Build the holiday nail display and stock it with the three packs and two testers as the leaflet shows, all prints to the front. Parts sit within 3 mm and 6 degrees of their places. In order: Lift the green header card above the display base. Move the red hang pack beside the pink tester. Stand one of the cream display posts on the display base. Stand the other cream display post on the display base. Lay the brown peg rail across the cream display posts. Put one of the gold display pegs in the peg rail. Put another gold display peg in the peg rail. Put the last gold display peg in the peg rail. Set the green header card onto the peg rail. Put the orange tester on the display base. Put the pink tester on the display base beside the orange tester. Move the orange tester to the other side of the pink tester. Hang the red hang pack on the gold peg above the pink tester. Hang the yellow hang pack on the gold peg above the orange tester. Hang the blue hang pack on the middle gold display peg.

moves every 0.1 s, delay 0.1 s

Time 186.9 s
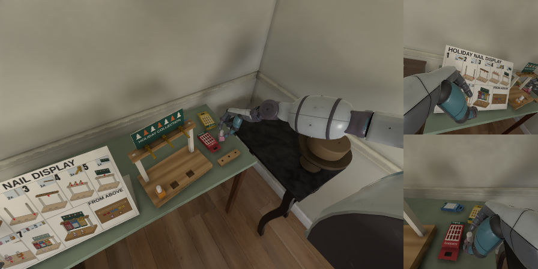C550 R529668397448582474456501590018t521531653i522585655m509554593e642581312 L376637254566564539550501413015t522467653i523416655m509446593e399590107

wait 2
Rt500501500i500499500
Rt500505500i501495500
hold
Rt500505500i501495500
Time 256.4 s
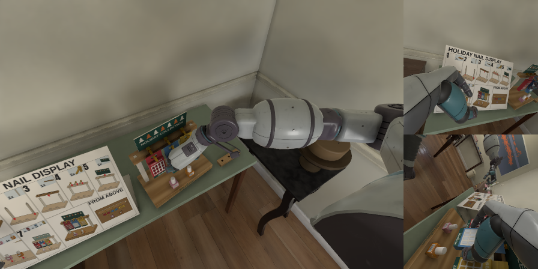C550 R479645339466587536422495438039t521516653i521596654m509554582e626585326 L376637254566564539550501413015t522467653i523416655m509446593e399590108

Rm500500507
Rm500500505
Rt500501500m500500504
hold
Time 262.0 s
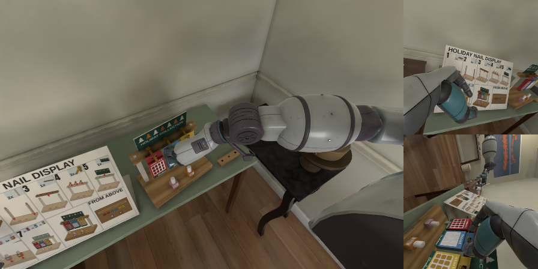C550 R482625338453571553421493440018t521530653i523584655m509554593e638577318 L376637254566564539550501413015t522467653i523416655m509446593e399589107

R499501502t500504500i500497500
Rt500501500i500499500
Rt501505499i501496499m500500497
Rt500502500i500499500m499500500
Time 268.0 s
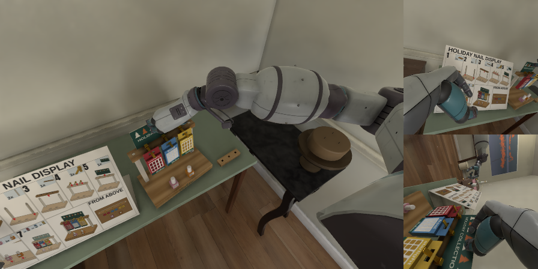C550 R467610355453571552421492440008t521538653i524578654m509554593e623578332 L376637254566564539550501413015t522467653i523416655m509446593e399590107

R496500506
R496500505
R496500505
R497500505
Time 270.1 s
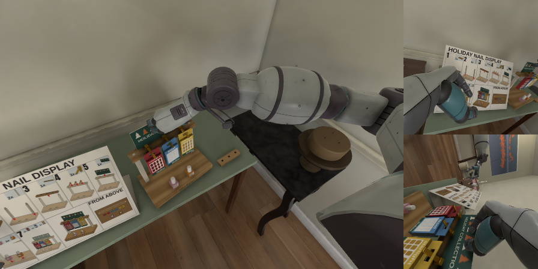C550 R468610355453571552421492440007t522538653i524578654m509554593e624578331 L376637254566564539550501413015t522467653i523416655m509446593e399590107

R502500498
hold
R501500499
R502501498
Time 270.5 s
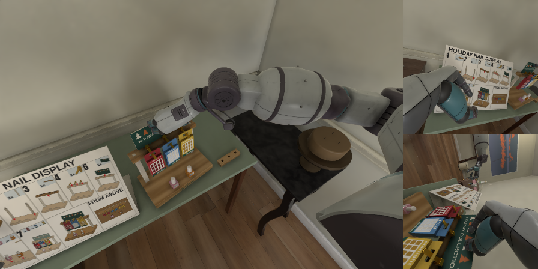C550 R469610354453571552421492440007t522538653i524578654m509554593e624578331 L376637254566564539550501413015t522467653i523416655m509446593e399590107

R505500494
R510500491499501500500
R516501496495504501500
R519502504489508502500
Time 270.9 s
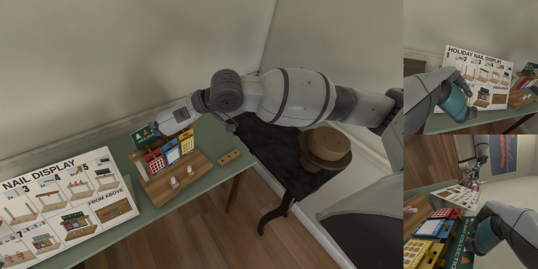C550 R471610352454571552420492440007t522538653i524578654m509554593e627577329 L376637254566564539550501413015t522467653i523416655m509446593e399590107

R521503510486510502500
R522503513485510502500
R522503514485510503500
R522504514484511503500
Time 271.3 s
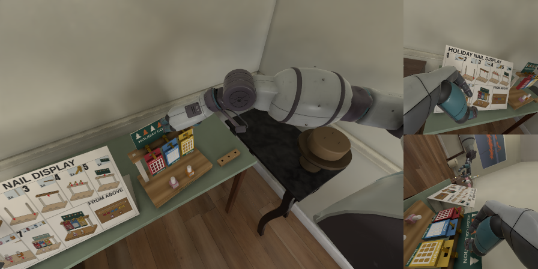C550 R480612354458579544414480454007t522538653i524578654m509554593e634573324 L376637254566564539550501413015t522467653i523416655m509446593e399590107

R522504513484511503500
R522503514485511502500
R523504514485511502500
R522504514485510503500
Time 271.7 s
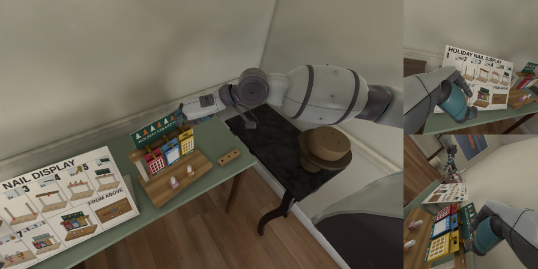C550 R490613360461586532409468475007t522538653i524578654m509554593e641569318 L376637254566564539550501413015t522467653i523416655m509446593e399590108

R523503515485510503500
R523503514485511503500
R523504514485511503500
R523504514485511502500e510488491
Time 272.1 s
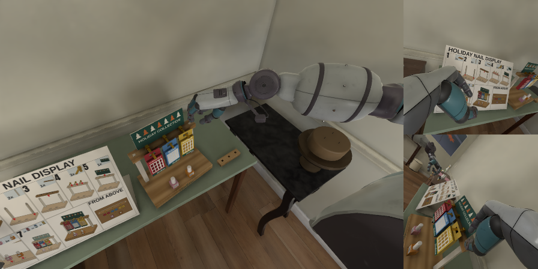C550 R499615365460590518408460498007t522538653i524578654m509554593e647565313 L376637254566564539550501413015t522467653i523416655m509446593e399590107

R522504514485511502500e509488492
R522503515485511503500
R523504514485510503500
R524505515485511503500
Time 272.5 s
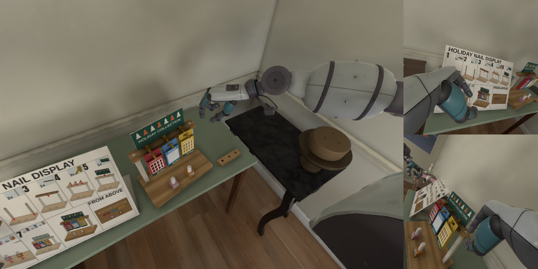C550 R509616370458591504412459522007t522538653i524578654m509554593e651560309 L376637254566564539550501413015t522467653i523416655m509446593e399589107

R523505515485511503500
R523505515484511503500
R523504515485510503500
R523505514485510502500
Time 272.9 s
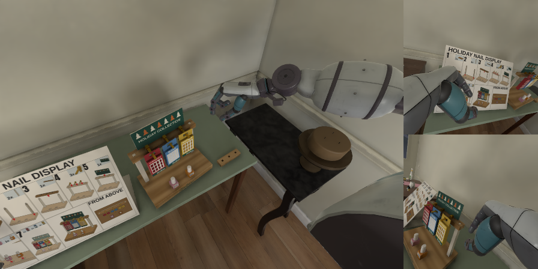C550 R519618376454588490419462545007t522538653i524578654m509554593e654558305 L376637254566564539550501413015t522467653i523416655m509446593e399589107

R524505514485511502500
R524505515485511503500
R524505514485511503500
R523505514485511503500
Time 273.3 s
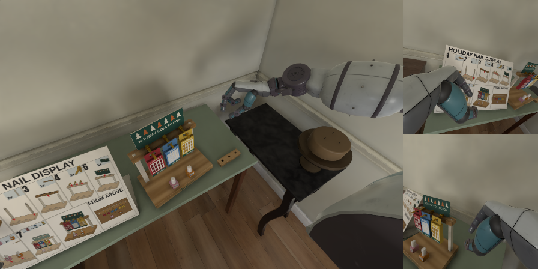C550 R529620382447582478429471564007t522538653i524578654m509554593e656556303 L376637254566564539550501413015t522467653i523416655m509446593e399589107

R523505514484510502500
R523506514484510502500
R524506515485511503500
R523505514486511503500
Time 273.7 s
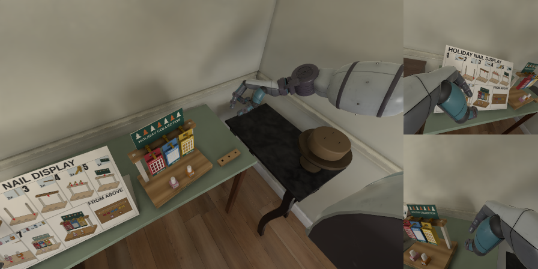C550 R539621387440573469441486580007t522538653i524578654m509554593e656554301 L376637254566564539550501413015t522467653i523416655m509446593e399589107

R519504511488509502500
R514504508491506501500
R507502504495503500500
R502501502498501500500
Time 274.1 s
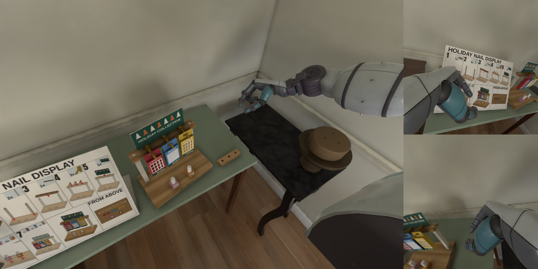C550 R547623392433565465453499588007t522538653i524578654m509554593e657554301 L376637254566564539550501413015t522467653i523416655m509446593e399589107

R500500500
hold
hold
hold
R494498494505497499500
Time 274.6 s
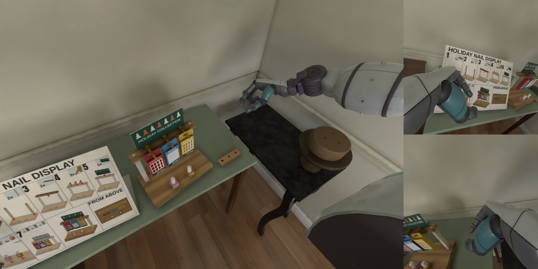C550 R548623393432564464453500588007t522538653i524578654m509554593e657554301 L376637254566564539550501413015t522467653i523416655m509446593e399589107

R487497488509494498500
R481495483512492497500
R478494480514490497500
R477494478516489497500
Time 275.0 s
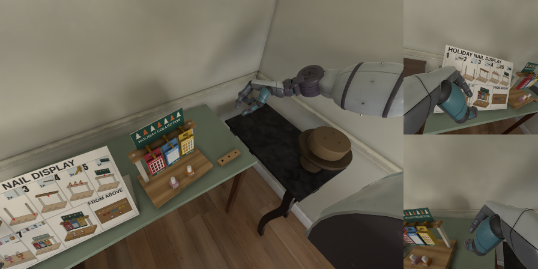C550 R542622387438571467445490583007t522538653i524578654m509554593e657553300 L376637254566564539550501413015t522467653i523416655m509446593e399589107

R477495478516489497500
R478494479515490497500
R479494480515490497500
R480495481515489497500
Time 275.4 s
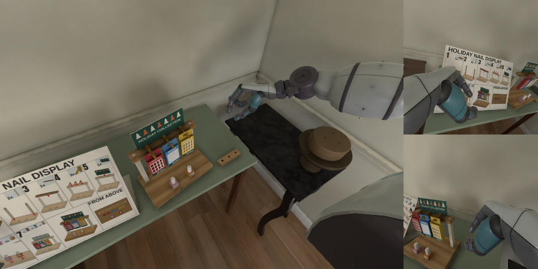C550 R532620378446581476432475569007t522538653i524578654m509554593e658552299 L376637254566564539550501413015t522467653i523416655m509446593e399589107

R480496481515489497500
R480497481515489497500e498498504
R481497482515489498500e499498503
R482497483516489498500e498501503
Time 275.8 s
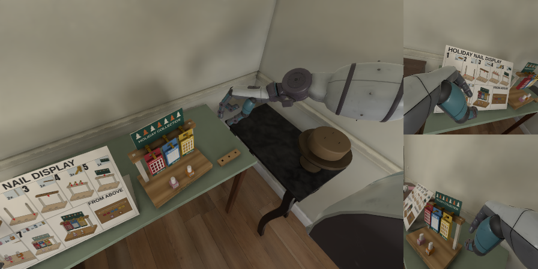C550 R524619371454588488421465551007t522538653i524578654m509554593e657552300 L376637254566564539550501413015t522467653i523416655m509446593e399589107

R483499482515489497500e497506503
R482499482515489497500e498506503
R482499482515489497500
R482499483515490497500
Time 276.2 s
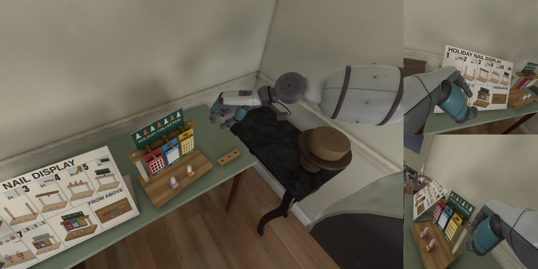C550 R517618364459591501413460528007t522538653i524578654m509554593e656554302 L376637254566564539550501413015t522467653i523416655m509446593e399590107

R482499483515490497500
R481500482515489497500
R481500482515489497500
R481500482515489497500
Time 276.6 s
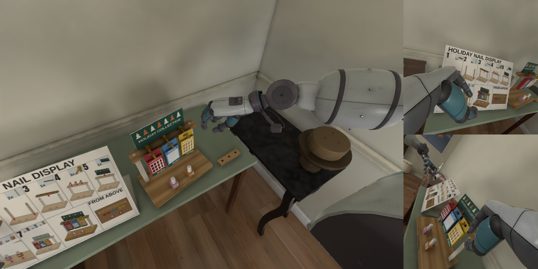C550 R509618357462591516408461504007t522538653i524578654m509554593e655556304 L376637254566564539550501413015t522467653i523416655m509446593e399590107

R480500482515490497500
R479501481515490497500
R479501482516489497500
R479502482516489497500
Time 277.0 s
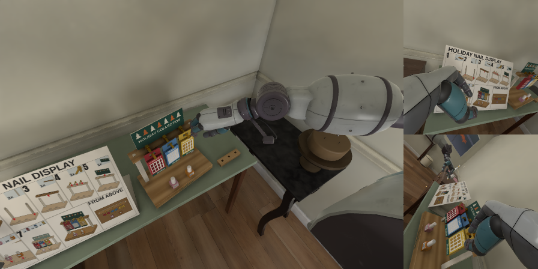C550 R500618350462588530408467482007t522538653i524578654m509554593e651561308 L376637254566565539550501413015t522467653i523416655m509446593e399590107

R479502482515489497500
R480502481515490497500
R480502481515490497500
R480503482515489497500
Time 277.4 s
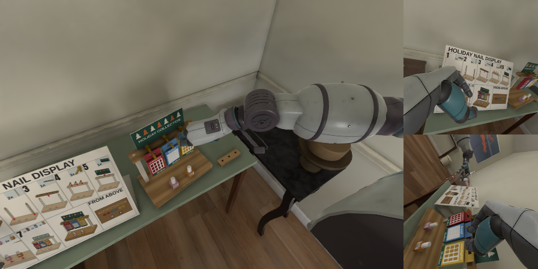C550 R491619343460581544411478460007t522538653i524578654m509554593e646568312 L376637254566565539550501413015t522467653i523416655m509446593e399590107

R480504485515489497500e484515513
R480507492513491498500
R480511501509494498500
R483514509505497499500
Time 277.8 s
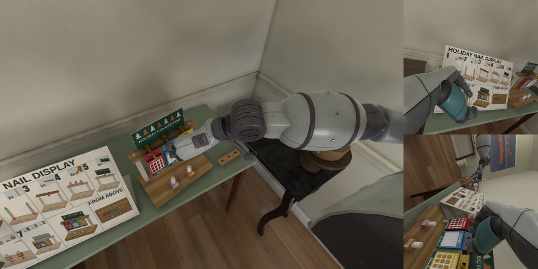C550 R482621338456572554417491445007t522538653i524578654m509554593e639576318 L376637254566565539550501413015t522467653i523416655m509446593e399590108

R488511512
R494507509
hold
hold
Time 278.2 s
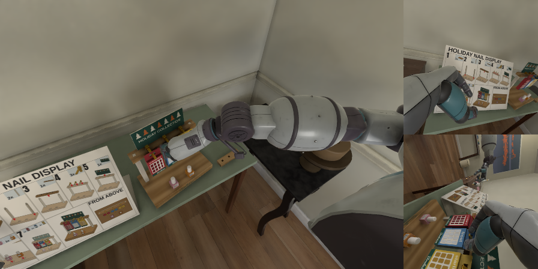C550 R478626342456571555418493443007t522538653i524578654m509554593e634581321 L376637254566565539550501413015t522467653i523416655m509446593e399590107

hold
hold
hold
R499500502
R498500503
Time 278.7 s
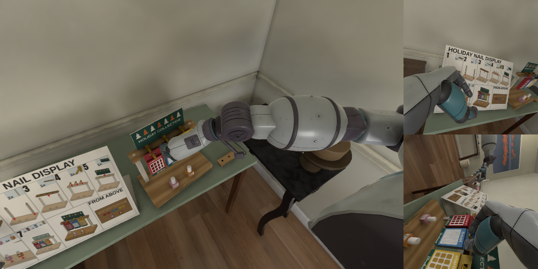C550 R478625342456571555418493443007t522538653i524578654m509554593e634581321 L376637254566564539550501413015t522467653i523416655m509446593e399590107

R497500503
R498500502
R499500502
hold
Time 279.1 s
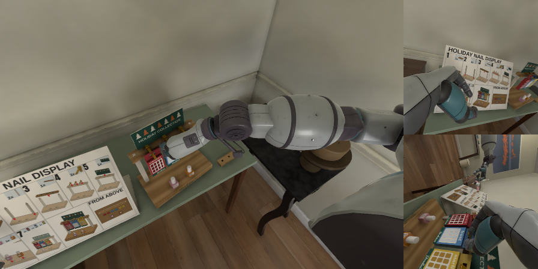C550 R477626343456571555418493443007t522538653i524578654m509554593e633582321 L376637254566564539550501413015t522467653i523416655m509446593e399590107

R500500500
hold
hold
hold
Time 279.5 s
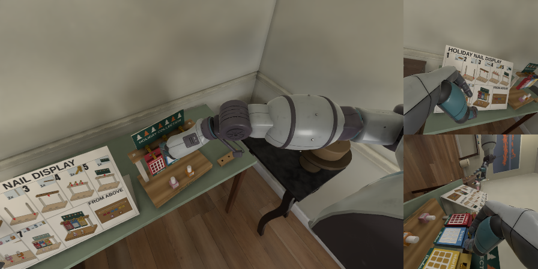C550 R477626344456571555418493443007t522538653i524578654m509554593e633582322 L376637254566564539550501413015t522467653i523416655m509446593e399590108

hold
R502499498
R504498495
R506492492
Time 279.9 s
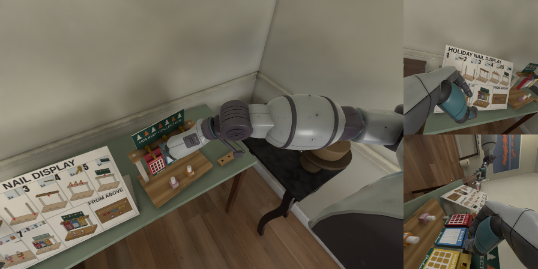C550 R477625343456571555418493443007t522538653i524578654m509554593e633582321 L376637254566564539550501413015t522467653i523416655m509446593e399590107

R507485491
R504477494500499499500
R500473499499498499500
R491474511499498500500
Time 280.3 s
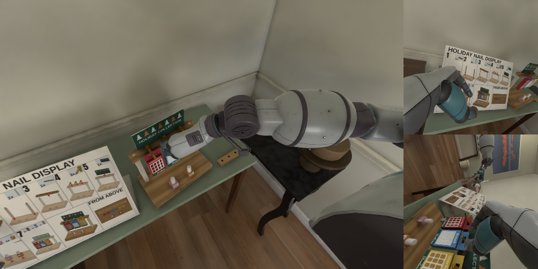C550 R479618340456571555419494442007t522538653i524578654m509554593e635578321 L376637254566564539550501413015t522467653i523416655m509446593e399590108

R484480520499497500500
R483489522
R486496517
R493499509
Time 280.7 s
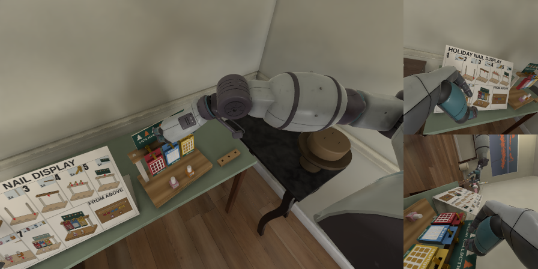C550 R473611347454572552420493440007t522538653i524578654m509554593e630576326 L376637254566564539550501413015t522467653i523416655m509446593e399590107

R498499503
hold
hold
hold
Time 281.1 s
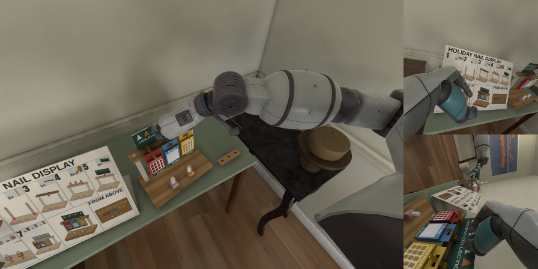C550 R472610349454572553420493440007t522538653i524578654m509554593e628577328 L376637254566564539550501413015t522467653i523416655m509446593e399590108

hold
R497500504501500500500
R494500508501500501500
R494500508
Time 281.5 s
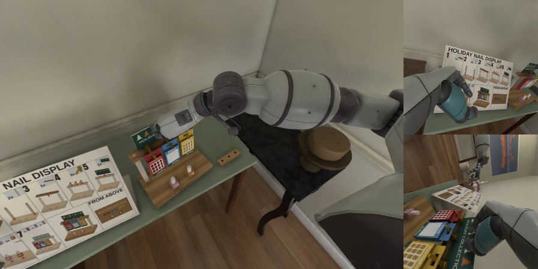C550 R471610350454571553420493440007t522538653i524578654m509554593e628577328 L376637254566564539550501413015t522467653i523416655m509446593e399590108

R495500506
R496500505
R496500505
R496500505
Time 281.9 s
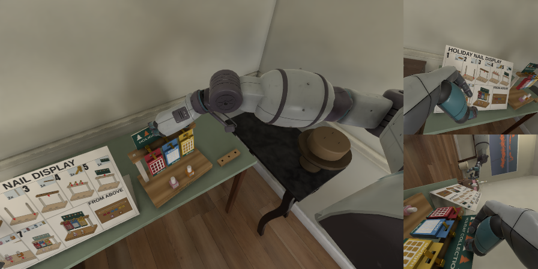C550 R469610353453571553420493440007t522538653i524578654m509554593e625578330 L376637254566564539550501413015t522467653i523416655m509446593e399590107

R496500505
R496500505
R496499505
R496500505
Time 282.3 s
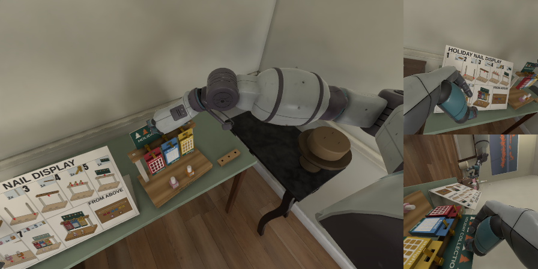C550 R468611355453571553420493440007t522538653i524578654m509554593e624579331 L376637254566564539550501413015t522467653i523416655m509446593e399590108

R497500505
R497500505
R496500505
R496500505
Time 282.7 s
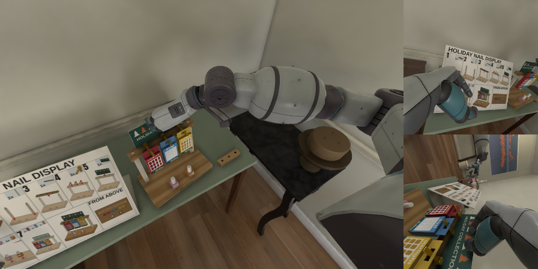C550 R466610357453571553420493440007t522538653i524578654m509554593e622579332 L376637254566564539550501413015t522467653i523416655m509446593e399590108

R497500504
R498500503
hold
hold
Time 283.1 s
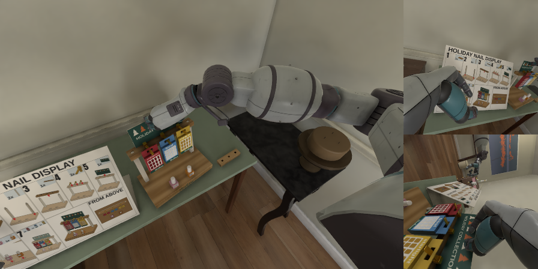C550 R465610359453571553420493440007t522538653i524578654m509554593e620580333 L376637254566564539550501413015t522467653i523416655m509446593e399590108

R501501498t499499501
R502501497t498499501
R503500496
R504500496t499500500
R504500495
